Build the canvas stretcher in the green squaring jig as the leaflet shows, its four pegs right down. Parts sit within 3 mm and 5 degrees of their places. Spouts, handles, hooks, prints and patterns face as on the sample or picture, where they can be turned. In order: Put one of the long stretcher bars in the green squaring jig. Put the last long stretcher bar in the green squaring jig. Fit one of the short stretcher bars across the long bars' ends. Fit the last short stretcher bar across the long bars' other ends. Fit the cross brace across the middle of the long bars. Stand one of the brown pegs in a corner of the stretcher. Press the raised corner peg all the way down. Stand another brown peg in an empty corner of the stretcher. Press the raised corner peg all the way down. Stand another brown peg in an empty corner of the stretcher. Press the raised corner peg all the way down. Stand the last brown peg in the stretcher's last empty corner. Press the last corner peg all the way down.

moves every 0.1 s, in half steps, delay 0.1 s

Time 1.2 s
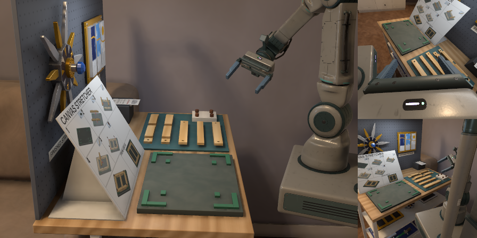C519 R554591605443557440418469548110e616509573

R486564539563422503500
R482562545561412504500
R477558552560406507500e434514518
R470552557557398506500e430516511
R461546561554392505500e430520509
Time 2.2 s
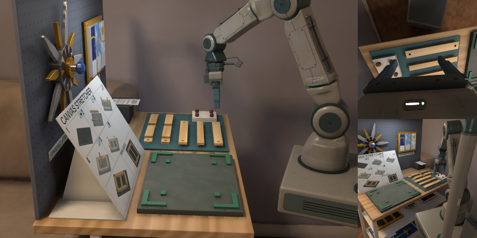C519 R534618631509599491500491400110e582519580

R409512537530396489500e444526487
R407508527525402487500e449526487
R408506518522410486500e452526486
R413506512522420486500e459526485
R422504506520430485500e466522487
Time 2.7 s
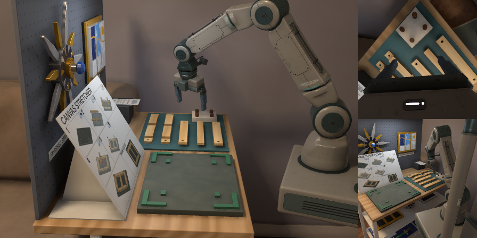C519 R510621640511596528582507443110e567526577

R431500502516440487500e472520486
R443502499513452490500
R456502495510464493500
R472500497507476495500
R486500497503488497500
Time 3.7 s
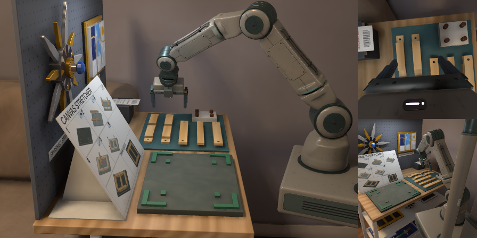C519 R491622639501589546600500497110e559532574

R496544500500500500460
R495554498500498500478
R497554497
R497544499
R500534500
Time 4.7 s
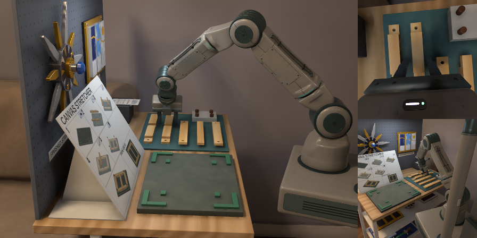C519 R489639639501589546600500498050e552538575

R500500500
hold
R500500500500500500460
R500500500500500500460
R500500500500500500462
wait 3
R500486500
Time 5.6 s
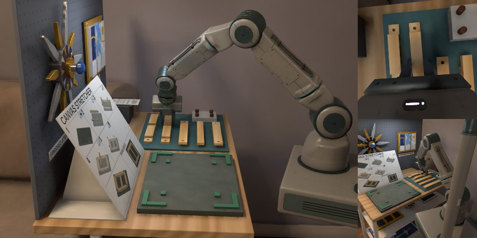C519 R489639639501589546600500498030e552538575

R501470497
R506444489
R510426474499500503500
R520428446e549452461
R531444421499500503500
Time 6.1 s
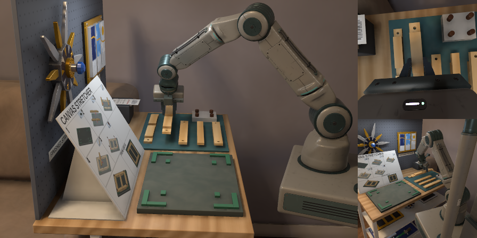C519 R491626635500589546600501498030e558533573

R536462403502502504500
R542476401
R540488397501500502500
R540496397499500503500
R542498397
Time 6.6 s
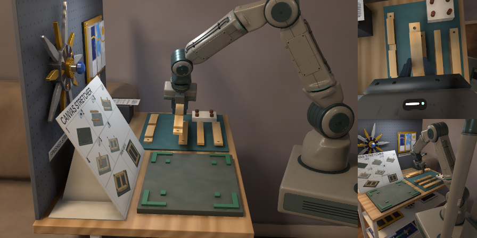C519 R502619609497588546600505498030e573521561

R540500397499500503500
R540500397
R540500397499500503500
R540498397499502503500
R540500397499502503500
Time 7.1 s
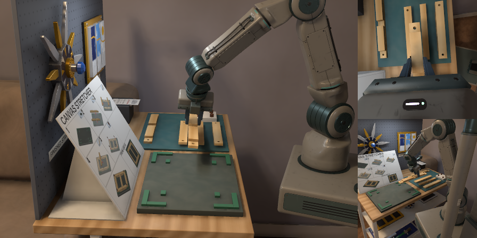C519 R514619582494589546600507498030e587515554

R540500395501500502500
R540500395501500502500
R542504397499500503500
R541508399
R539516400499500503500
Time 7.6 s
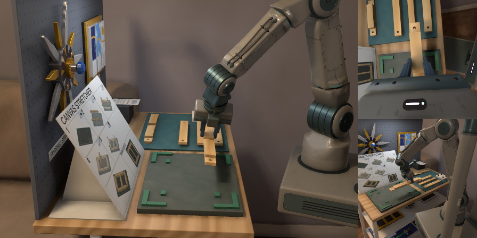C519 R525619554492588546599510497030e595513550

R535526406
R528536424499502503500
R521542447e488514462
R510538474
R505530491
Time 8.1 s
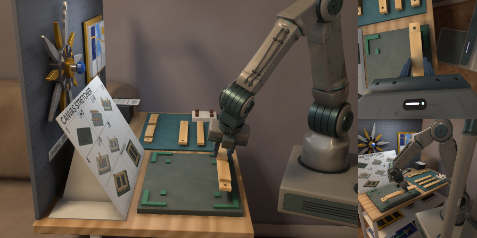C519 R534628534491588546599512496030e594515541

R500518500
R500508500
hold
hold
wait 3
R502506499
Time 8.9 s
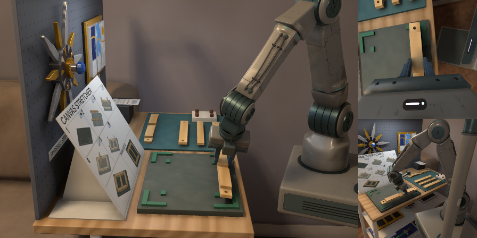C519 R534631534491588546599512496030e592517538

R504512498500498500500
R504518498
R502520499
R502514499
R502506499
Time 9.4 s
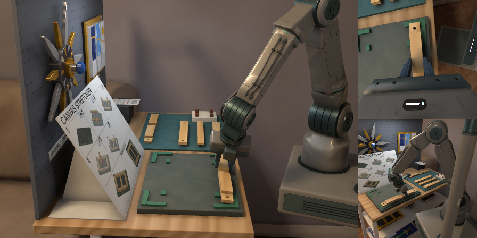C519 R534635534491588546599512497030e591518537

R502502499498500495500
R500504500499500487500
R498506501500500485500
R498506501500500485500
R498504501498500490500
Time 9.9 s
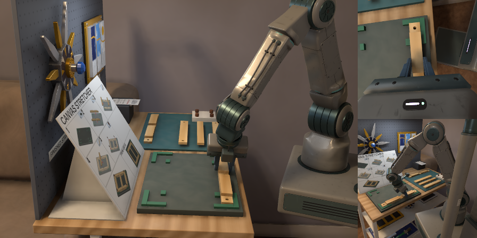C519 R534637533498589546600503497030e588519536

R501502502
hold
R500500500
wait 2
R500500500500500500517
hold
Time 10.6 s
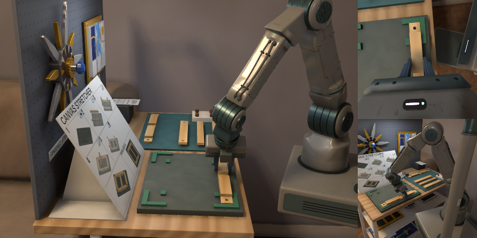C519 R534637534501589545600500497030e586520536

hold
hold
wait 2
R500488500500500500504
R499472503
R494450511
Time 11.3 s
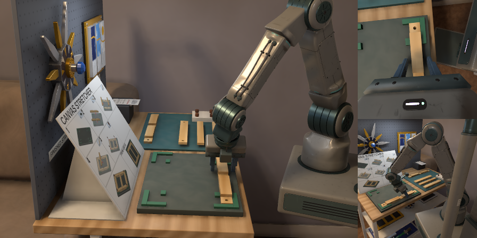C519 R534636534501589545600500497051e586520536

R488434527502500499500
R473440553
R461454576502500499500
R451470589
R449482594503500501500
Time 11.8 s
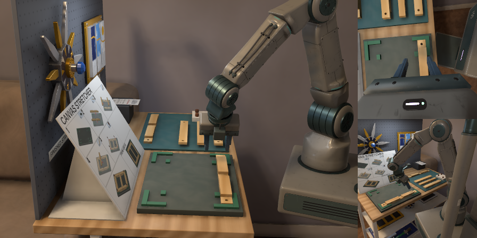C519 R528623544502589546600500497051e591516544

R449490594
R449496594
R450498596502500499500
R450500596e465512509
R449500594503500501500
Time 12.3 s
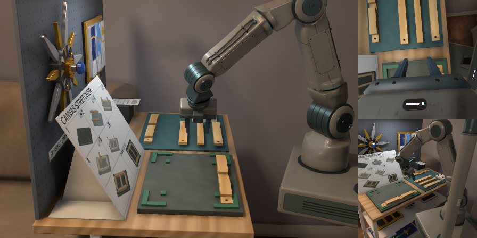C519 R514620569502588547600500497051e584517550

R451500593
R450500596503498501500
R449500594503498501500
R449500594503500501500
R449500594503500501500
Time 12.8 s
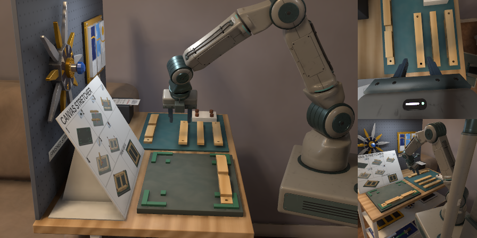C519 R500620594501587549600500497051e573522554

R449500594
R451502593
R449504594503500501500
R449508594
R452516591
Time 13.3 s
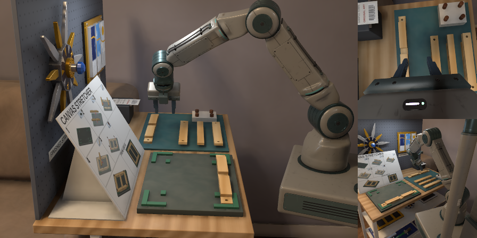C519 R486620619501587550600500497051e560531564

R457522586502500499500
R466532567
R475540543503500501500
R486534523
R495524509
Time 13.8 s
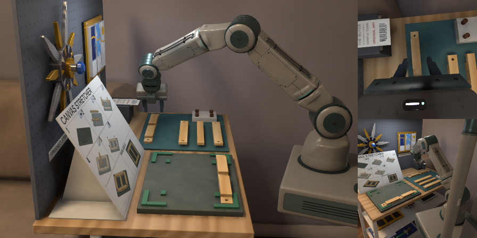C519 R475627638502586551600500497051e548543575

R500514500
R501508497
hold
hold
hold
